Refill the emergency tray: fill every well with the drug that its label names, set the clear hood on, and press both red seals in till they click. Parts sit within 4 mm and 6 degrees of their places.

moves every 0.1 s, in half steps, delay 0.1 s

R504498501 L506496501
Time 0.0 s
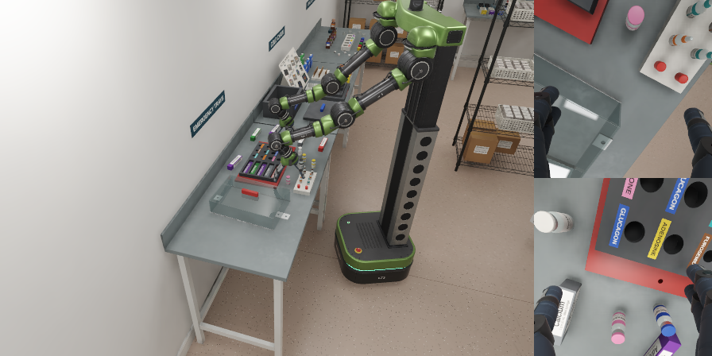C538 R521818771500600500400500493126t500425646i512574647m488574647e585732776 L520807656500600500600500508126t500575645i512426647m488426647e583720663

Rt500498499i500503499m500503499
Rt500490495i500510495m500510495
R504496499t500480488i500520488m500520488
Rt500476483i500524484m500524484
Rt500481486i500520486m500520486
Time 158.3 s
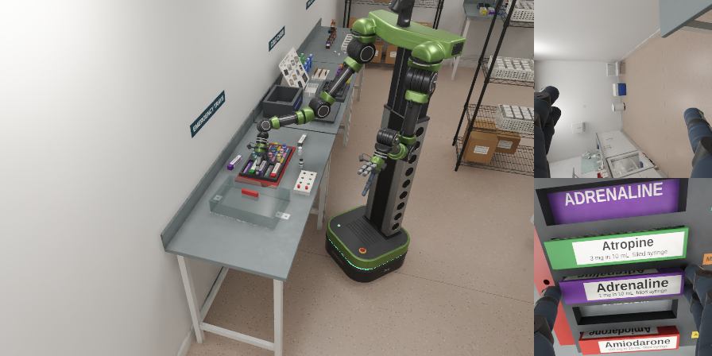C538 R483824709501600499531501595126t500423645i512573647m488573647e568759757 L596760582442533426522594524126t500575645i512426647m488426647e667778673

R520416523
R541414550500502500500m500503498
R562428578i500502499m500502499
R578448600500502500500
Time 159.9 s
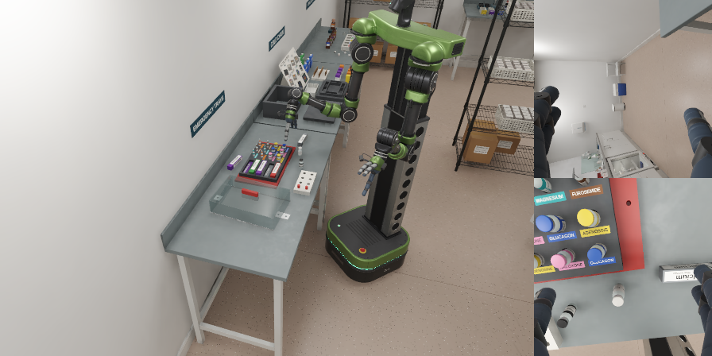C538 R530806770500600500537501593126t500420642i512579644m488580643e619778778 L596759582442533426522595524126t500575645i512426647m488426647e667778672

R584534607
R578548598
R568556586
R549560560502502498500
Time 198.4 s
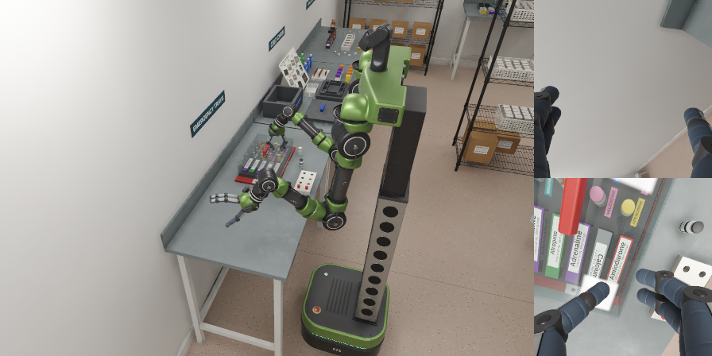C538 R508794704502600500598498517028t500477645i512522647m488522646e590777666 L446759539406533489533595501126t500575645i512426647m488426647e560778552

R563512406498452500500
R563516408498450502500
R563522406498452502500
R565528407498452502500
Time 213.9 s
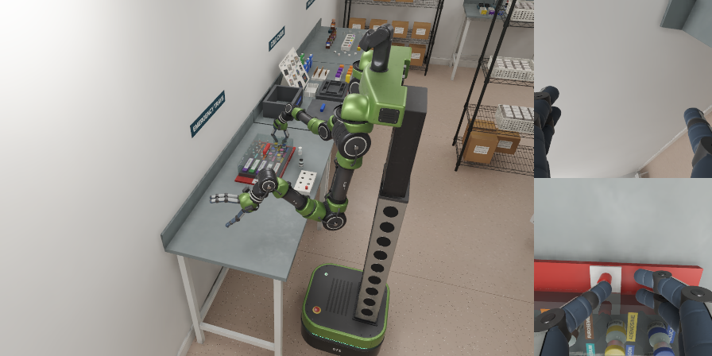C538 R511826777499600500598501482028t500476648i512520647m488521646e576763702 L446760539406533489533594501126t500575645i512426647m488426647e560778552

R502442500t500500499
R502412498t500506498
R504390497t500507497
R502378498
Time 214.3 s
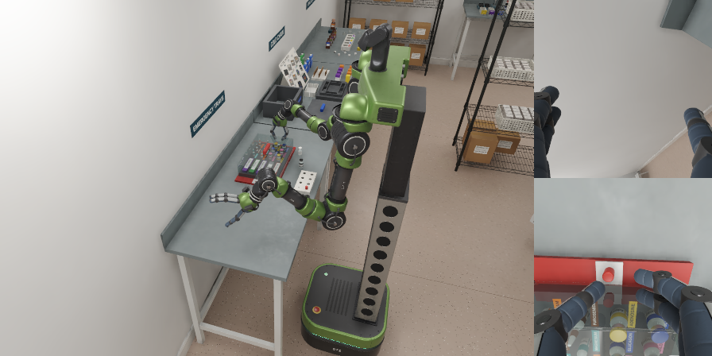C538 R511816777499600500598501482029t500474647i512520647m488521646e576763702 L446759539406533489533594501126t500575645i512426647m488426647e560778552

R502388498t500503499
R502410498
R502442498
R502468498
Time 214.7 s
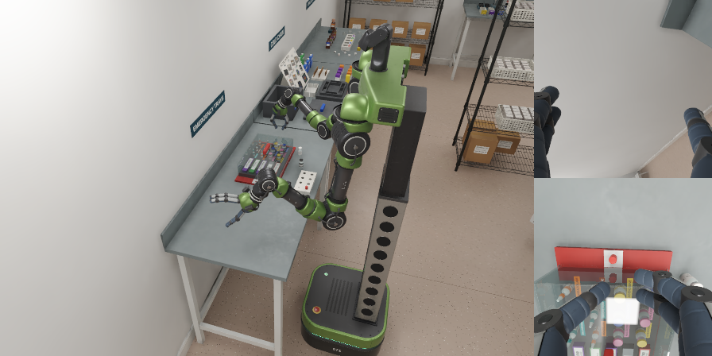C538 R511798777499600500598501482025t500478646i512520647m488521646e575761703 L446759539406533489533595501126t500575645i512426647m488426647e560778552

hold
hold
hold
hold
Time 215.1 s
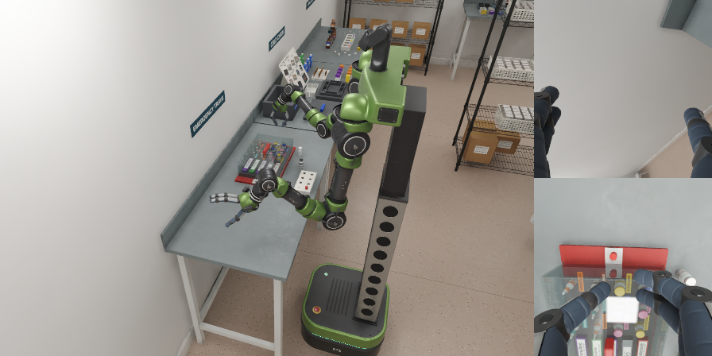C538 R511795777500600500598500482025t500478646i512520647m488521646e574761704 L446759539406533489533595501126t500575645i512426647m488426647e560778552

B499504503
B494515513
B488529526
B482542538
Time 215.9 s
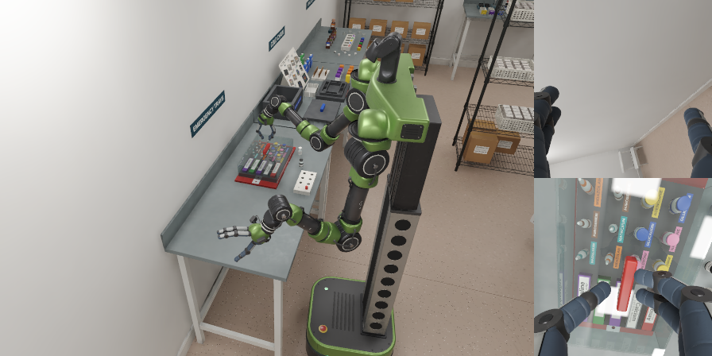C538 R486794728500600501600500498025t500478646i512520647m488521646e561761668 L462760483409533474532594507126t500575645i512426647m488426647e572778517

B492519519
B499509510
B506511513
B513526526
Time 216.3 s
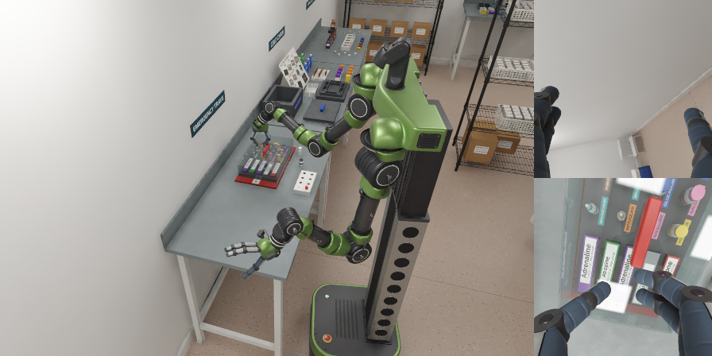C538 R480796719499600499600501503025t500478646i512520647m488521646e556761660 L467759473410532470532595507126t500575645i512426647m488426647e575778508

B518540540
B521549547
B520549548
B518543541
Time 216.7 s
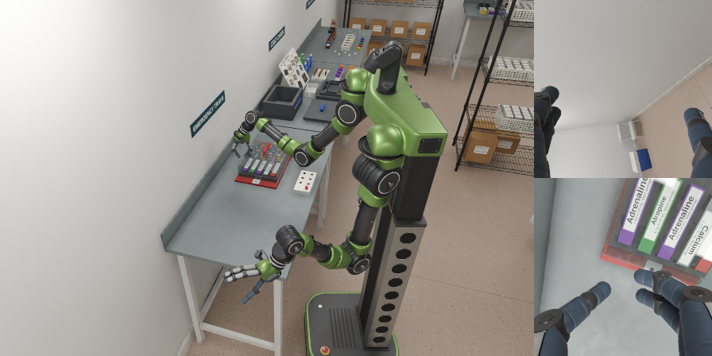C538 R450795680500600500599500516025t500478646i512520647m488521646e535761633 L469761434415533459531594512126t500575645i512426647m488426647e572778486

B513530530
B506514514
hold
hold
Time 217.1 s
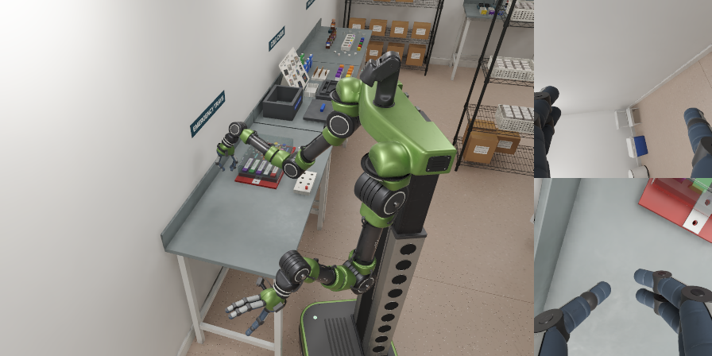C538 R440795664500600500598500521025t500478646i512520647m488521646e527761622 L473760420417533454530594514126t500575645i512426647m488426647e573778477

hold
hold
hold
hold
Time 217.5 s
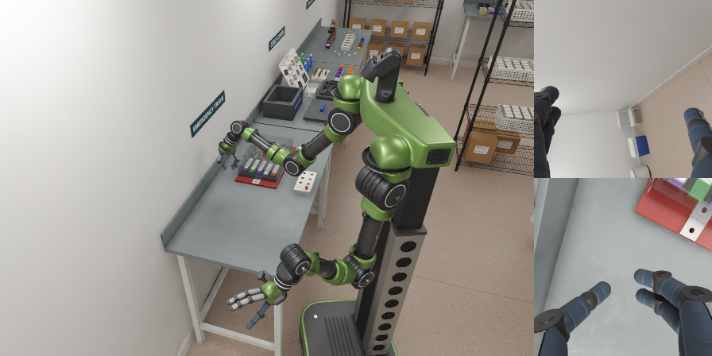C538 R440796666500600500598500521025t500478646i512520647m488521646e527761622 L473759421417533454530595513126t500575645i512426647m488426647e573778477

R504498499
hold
hold
hold
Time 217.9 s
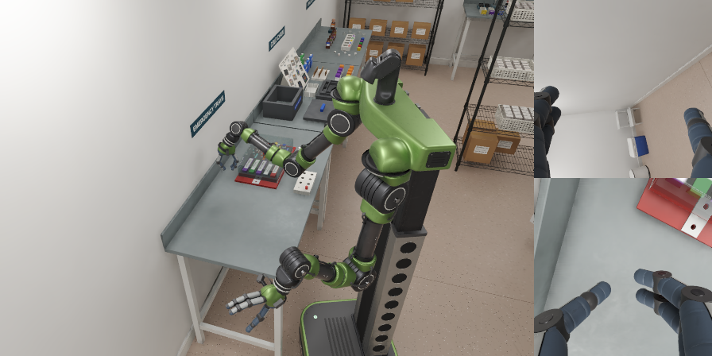C538 R440796666500600500598500521025t500478646i512520647m488521646e527761622 L473759421417533454530595513126t500575645i512426647m488426647e573778477

hold
hold
R511486496t500501500i500499500
R528476497500502500500t500504499i500497499m500498500
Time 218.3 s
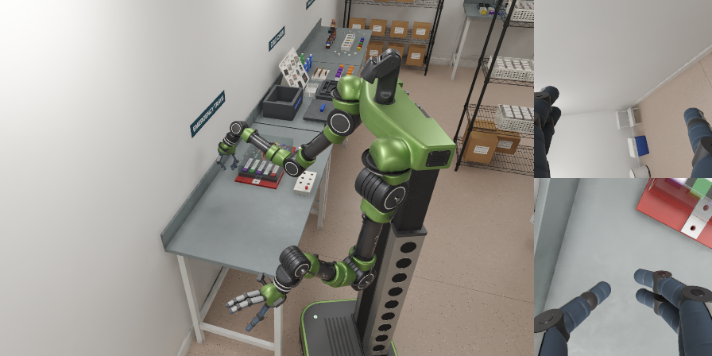C538 R441795665500600500598500521025t500479646i512520647m488521646e527761622 L472760421417533454530594513126t500575645i512426647m488426647e573778477

R561472500500504500500t500502500i500498500
R593474498500506500500t500503499m500499500
R621480495500508500500t500505498i500496499m500497499
R635486495500508500500t500501500i500499500m500499500
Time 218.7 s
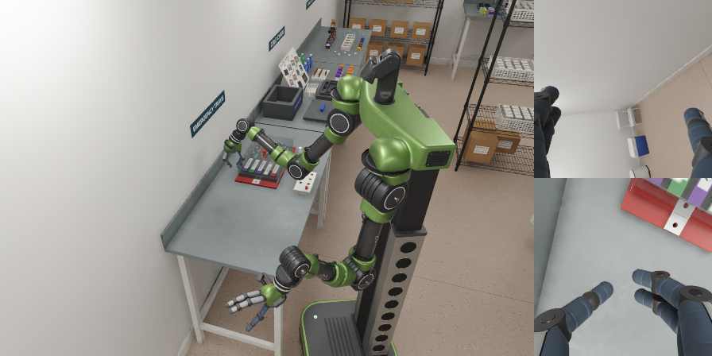C538 R453791665499600500598501518019t500482645i512518646m488519646e536766620 L473759421417533454530595513126t500575645i512426647m488426647e573778477

R641492494500508498500t500499501
R643498495500508498500i500502501m500500501
R643504495500508498500
R645508495500508498500i500501500
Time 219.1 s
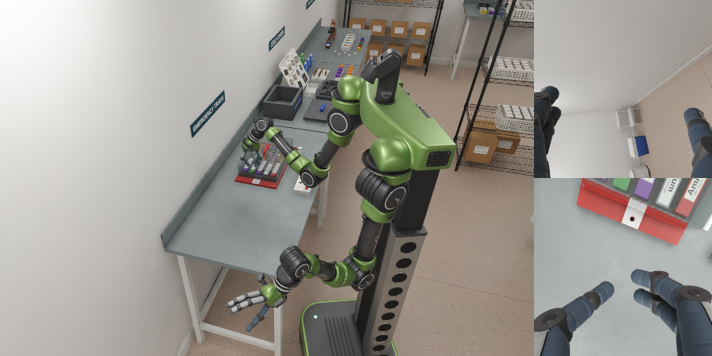C538 R477790665499600500599501513019t500482646i512518647m488518647e550773613 L473759421417533454530595513126t500575645i512426647m488426647e573778477

R645512495500510498500
R643514495500510498500
R643520495500510498500
R641524496500508498500
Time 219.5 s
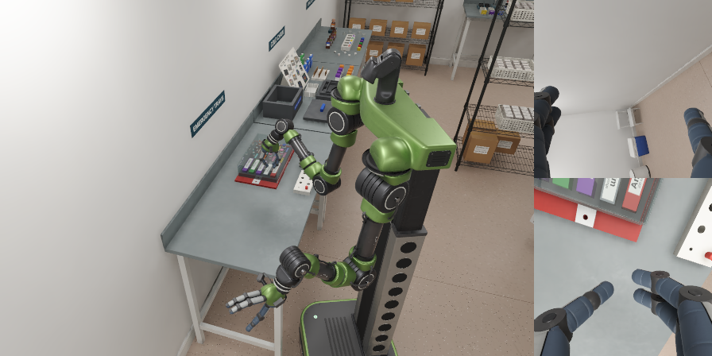C538 R501793664499600500600501508019t500481646i512518646m488518647e564777603 L473759421417533454530595513126t500575645i512426647m488426647e573778477

R641530494500508498500
R637536494500508500500
R633548495500508500500
R627558496500508498500
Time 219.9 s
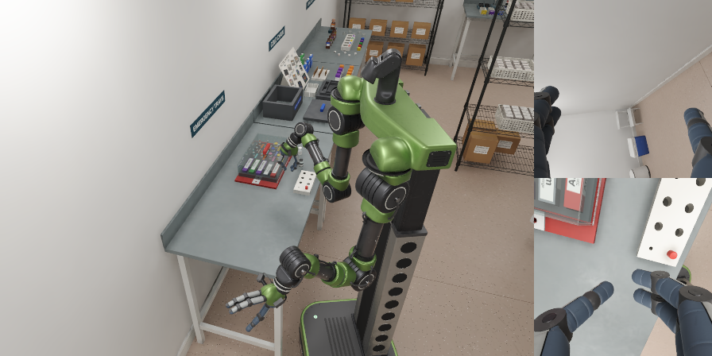C538 R525799663499600500600501503019t500481646i512518646m488518647e572778591 L473759421417533454530595513126t500575645i512426647m488426647e572778477

R613572497500508498500
R593580496
R562578497
R536566498500502498500
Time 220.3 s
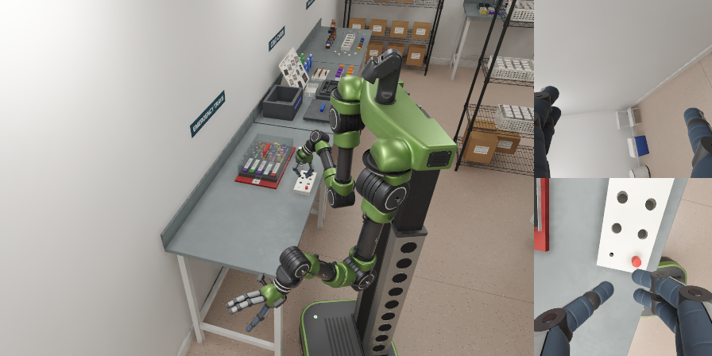C538 R541812663499600500600501499019t500481646i512518646m488518647e574778581 L473759421417533454530595513126t500575645i512426647m488426647e572778477

R516540501
R506520501
hold
R502500500
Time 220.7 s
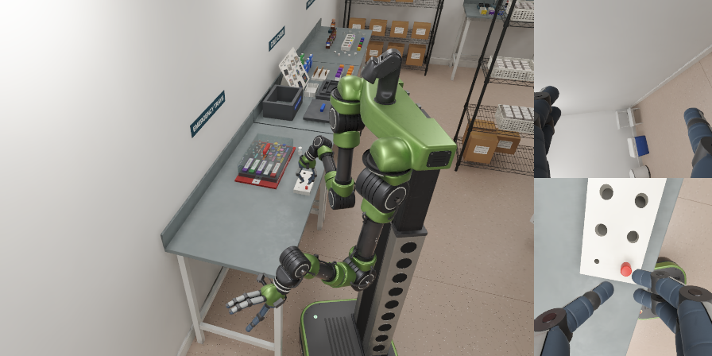C538 R543817663500600500600500499019t500481646i512518646m488518647e574778579 L473759421417533454530595513126t500575645i512426647m488426647e572778477

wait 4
R502500502
hold
hold
R503508504
R503520506
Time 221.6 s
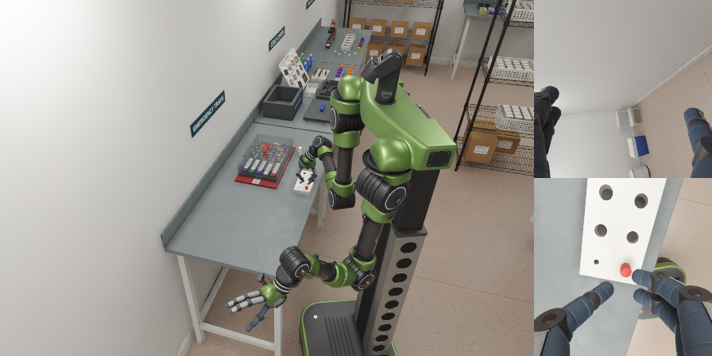C538 R543817663500600500600500499019t500481646i512518646m488518647e574778580 L473759421417533454530594513126t500575645i512426647m488426647e572778477

R505538505
R505548503
R502548502
R502538500
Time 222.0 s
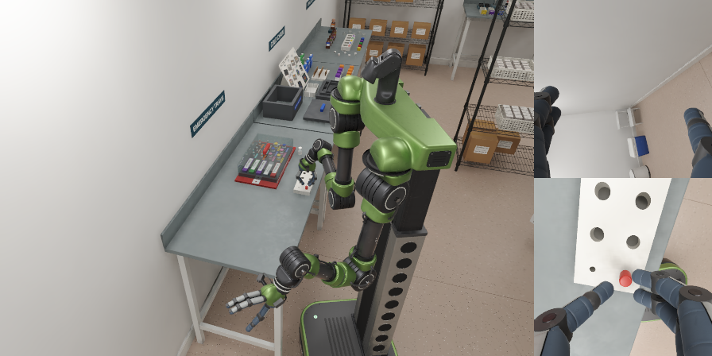C538 R544824664500600500600500499019t500481646i512518646m488518647e574778579 L473759421417533454530594513126t500575645i512426647m488426647e572778477

R502524500
hold
hold
hold
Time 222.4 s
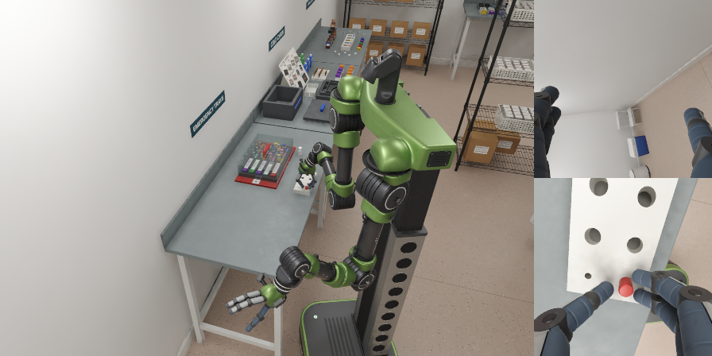C538 R544828664500600500600500499019t500481646i512518646m488518647e574778579 L473759421417533454530595513126t500575645i512426647m488426647e572778477

Rt500504500i500496500m500495500
Rt500505500i500495500
Rt500505500m500495500
Rt500505500i500495500m500494500
Rt500505500i500495500m500494500
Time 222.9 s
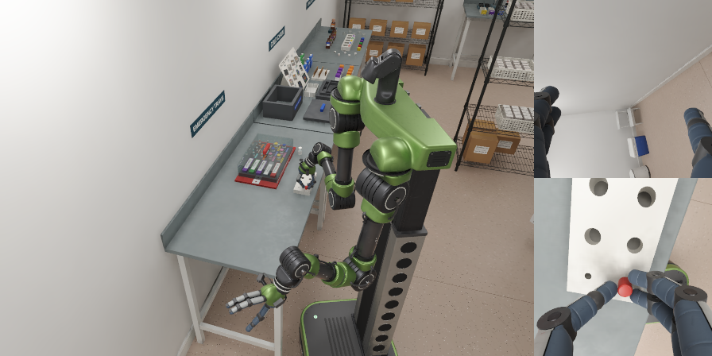C538 R544828664500600500600500499010t500486646i512513647m488513647e574778579 L473759421417533454530595513126t500575645i512426647m488426647e572778477

Rt500500499i500495500m500499500
Rt500500499i500495500m500500499
Ri500495500
Ri500499500m500497499
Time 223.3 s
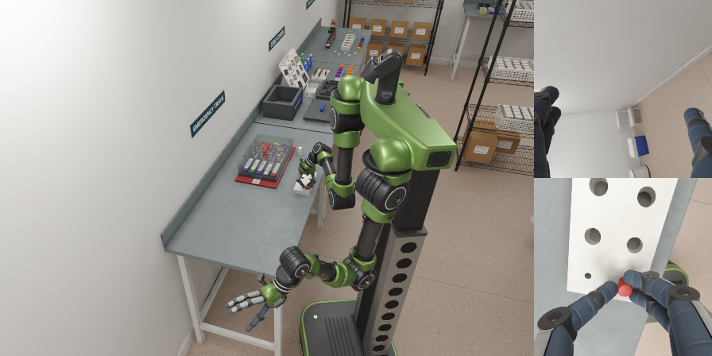C538 R544828664500600500600500499008t500486646i512508647m488513647e574778579 L473760421417533454530595513126t500575645i512426647m488426647e572778477

Rt500505498i500498498m500494498
Rt500507497i500497498m500493498
hold
R502496500t500506498
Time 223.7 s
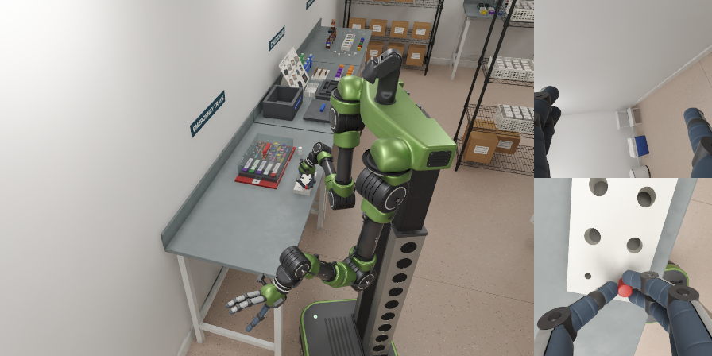C538 R544828664500600500600500499006t500487645i512508646m488512647e574778579 L473759421417533454530595513126t500575645i512426647m488426647e572778477

R502482500
R502462500
R502432500
R500406500
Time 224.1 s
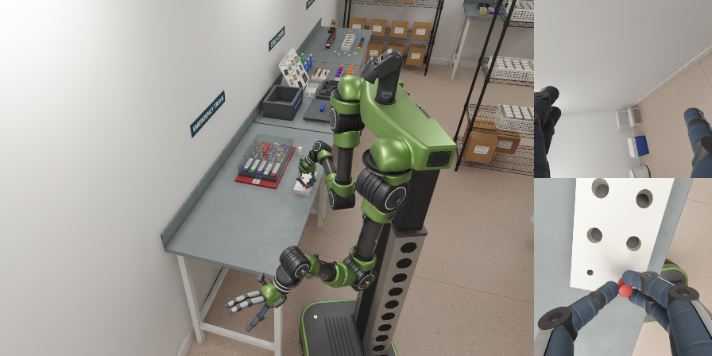C538 R544822664500600500600500499006t500487645i512508646m488512647e574778579 L473759421417533454530595513126t500575645i512426647m488426647e572778477

R496384501
R489376504500502500500
R467378510500506500500t500507498i500495498m500493498
R442388518500512500500t500507497m500492497
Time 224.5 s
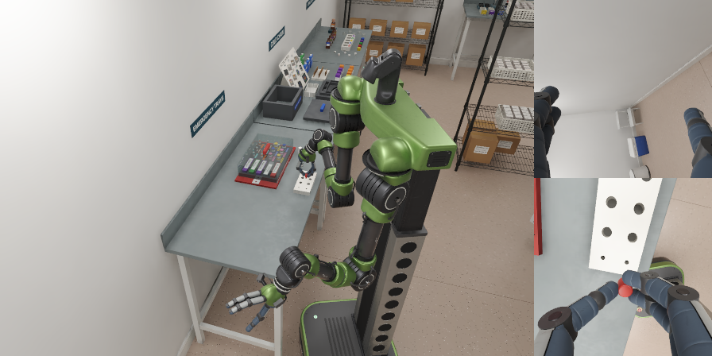C538 R541802665500600500600500497005t500488645i512508646m488512647e573778585 L473759421417533454530595513126t500575645i512426647m488426647e572778477

R415408525500516500500t500508497i500494498
R398426530500520500500
R384444534500520502500m500491497
R379458537500522502500
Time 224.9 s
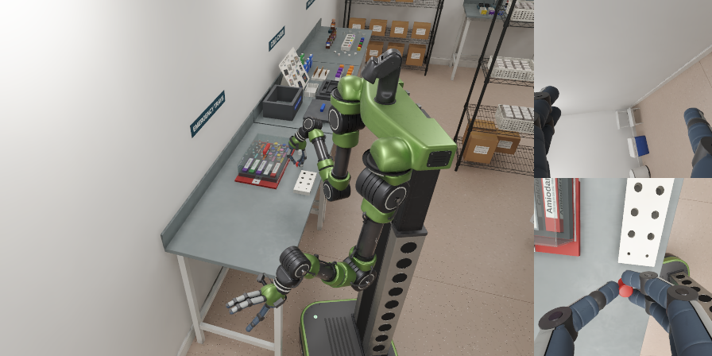C538 R525788669501600501599499487005t500488645i512507646m488512647e569778599 L473759421417533454530595513126t500575645i512426647m488426647e572778477

R375474538500522502500
R372486536500524502500
R372498536500524502500
R374508536500524502500
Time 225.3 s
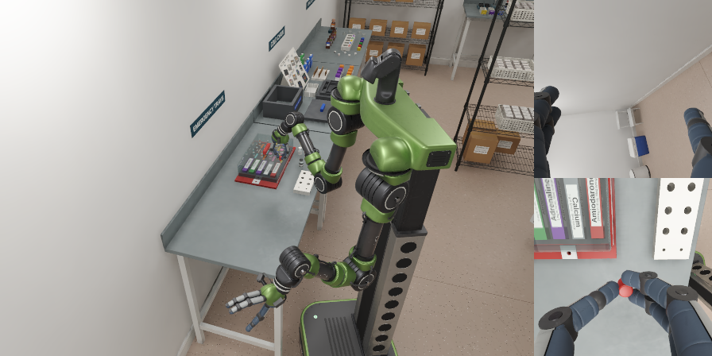C538 R503785676500600500596500474004t500488645i512507646m488512647e560776610 L473759421417533454530595513126t500575645i512426647m488426647e572778477

R376522536500522502500
R380538535500522502500
R392562533502520502500
R411582528502518502500
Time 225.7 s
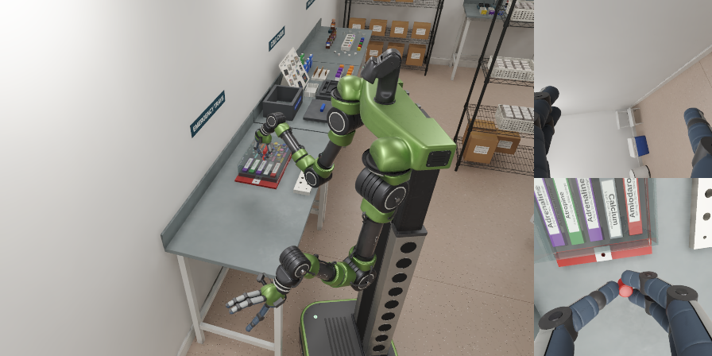C538 R482791682500600499592499461004t500488645i512507646m488512647e550772617 L473759421417533454530594513126t500575645i512426647m488426647e573778477

R442606518
R471622509
R492628503
R504620499
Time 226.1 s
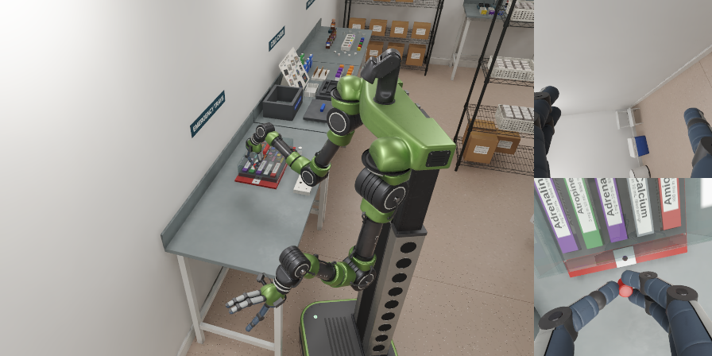C538 R474810685500600500590500457004t500488645i512507646m488512647e548772616 L473759421417533454530594513126t500575645i512426647m488426647e573778477

R506598499
R506574499
R504544499
hold
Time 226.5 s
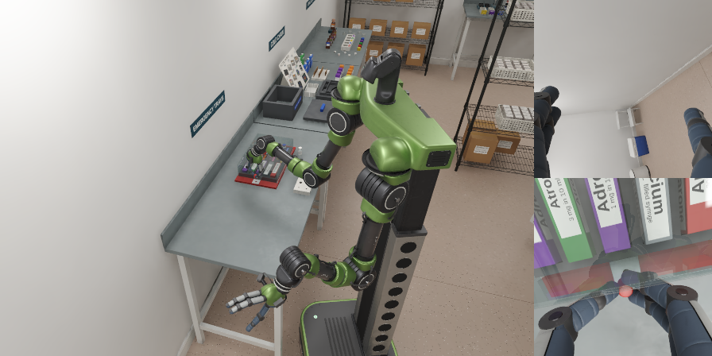C538 R474824685500600500590500457004t500488645i512507646m488512647e550773615 L473759421417533454530595513126t500575645i512426647m488426647e573778477

hold
R502498500500502500500
R502498500
hold
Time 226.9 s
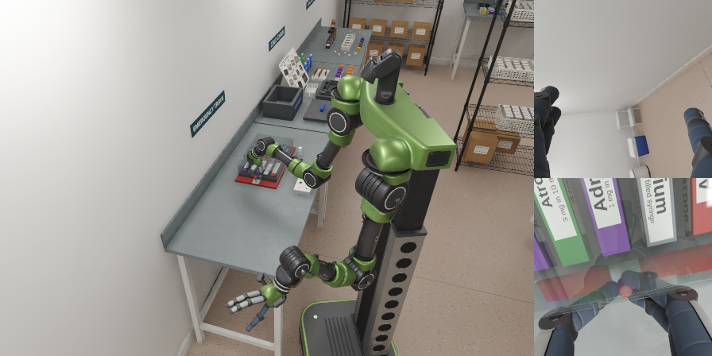C538 R474825685500600500590500456004t500488645i512507646m488512647e550773615 L473759421417533454530595513126t500575645i512426647m488426647e573778477

hold
R502500498500500498500
R503502495499498494500
R503504495499498492500
R503508495
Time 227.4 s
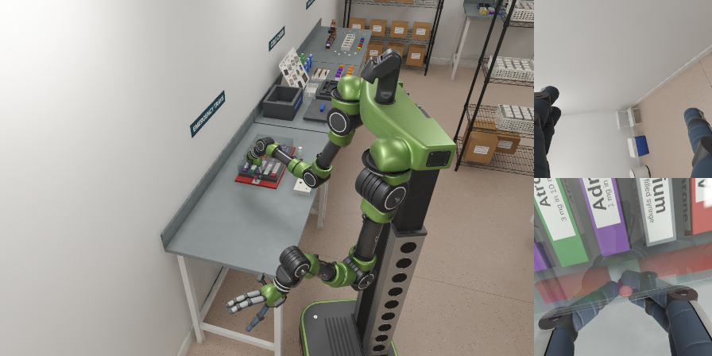C538 R474826684503600500590498457004t500488645i512507646m488512647e549773615 L473759421417533454530595513126t500575645i512426647m488426647e573778477

R502510498
R502510500
R502508500
R502510500
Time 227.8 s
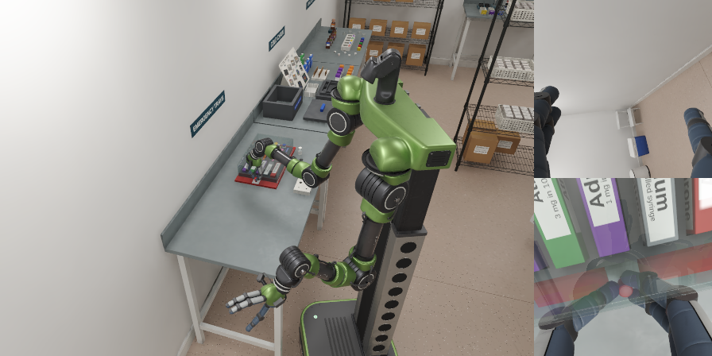C538 R474827684504600499590496457004t500488645i512507646m488512647e549772615 L473759421417533454530595513126t500575645i512426647m488426647e573778477

R502510500
R502510500
R502508500
hold
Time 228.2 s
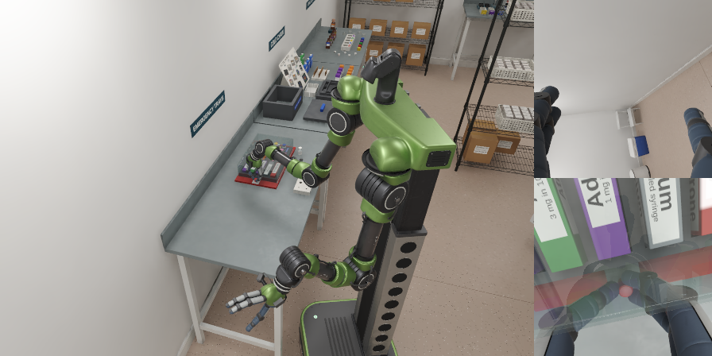C538 R474829684504600500590496457004t500488645i512507646m488512647e549772615 L473759421417533454530595513126t500575645i512426647m488426647e573778477

hold
R502498500
R502498498
hold
hold
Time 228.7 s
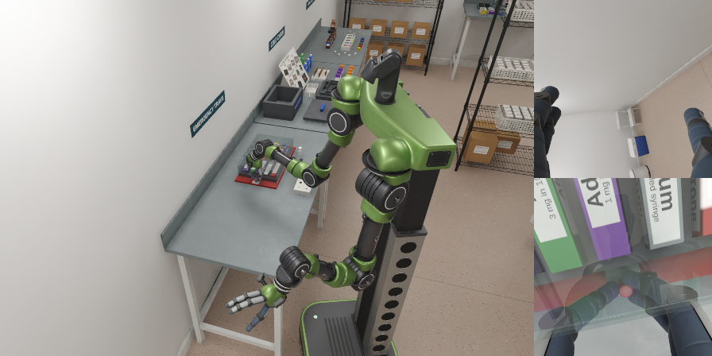C538 R474829684504600500590496457004t500488645i512507646m488512647e549772615 L473759421417533454530595513126t500575645i512426647m488426647e573778477

hold
hold
Rt500505498i500496498m500493497
Rt500502499i500499499m500497499
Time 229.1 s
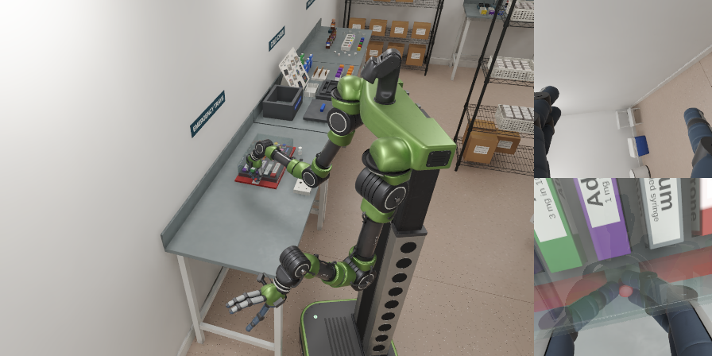C538 R474829684504600500590496457004t500488645i512507646m488512647e549772615 L473759421417533454530595513126t500575645i512426647m488426647e573778477

R502500498t500499500i500501500m500501500
Rt500498500i500502500m500502500
Rt500497500i500503500m500503500
Rt500496500i500505500m500504500
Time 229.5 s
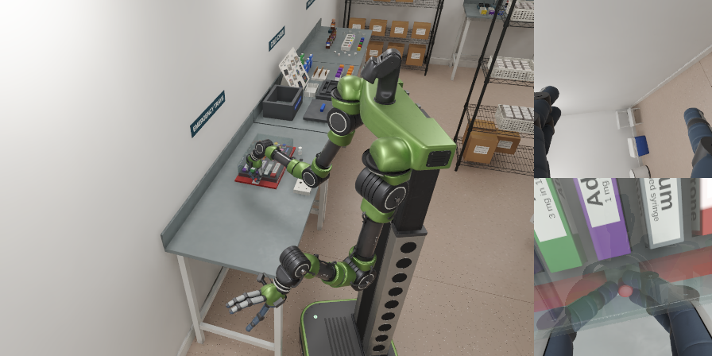C538 R474829684504600500590496457008t500486645i512508646m488514647e549772615 L473759421417533454530595513126t500575645i512426647m488426647e573778477

R502500500t500492500i500513500m500509499
Rt500494500i500514500m500506499
Ri500509501
Ri500503500m500501500
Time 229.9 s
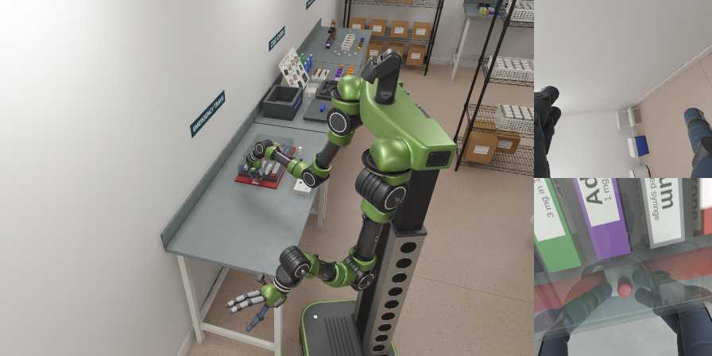C538 R474830684504600499590496457025t500479645i512521646m488520646e549772615 L473759421417533454530594513126t500575645i512426647m488426647e573778477

Ri500499500
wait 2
R504500497
R506500497
hold
R506496497
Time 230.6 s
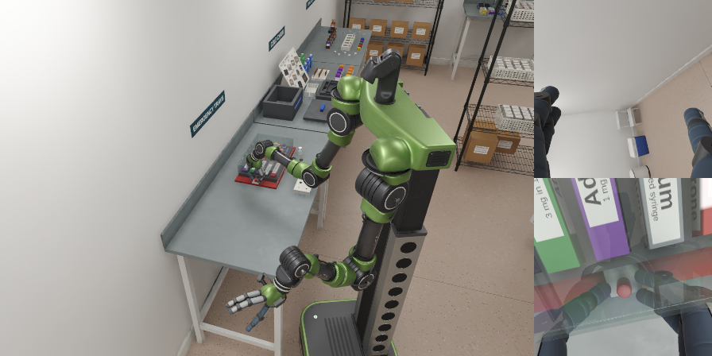C538 R475830684504600500590496457025t500479645i512521646m488521646e549773615 L473759421417533454530595513126t500575645i512426647m488426647e573778477

R506486497
R506476497
R506470497
R508470497500500502500
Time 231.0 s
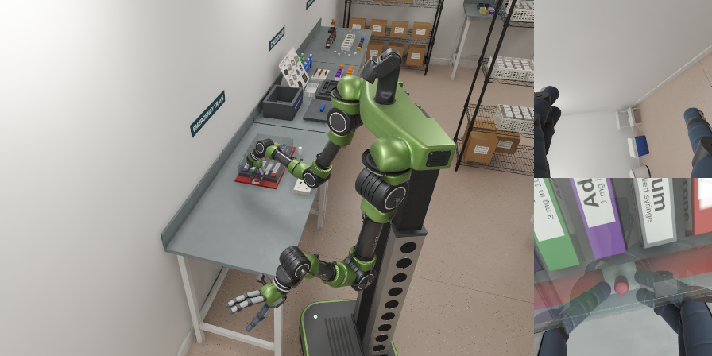C538 R475827684504600500590496457025t500479645i512521646m488521646e550773615 L473759421417533454530595513126t500575645i512426647m488426647e573778477

R515478491501500504500
R524488488501500506500
R526498485501500506500
R522502488
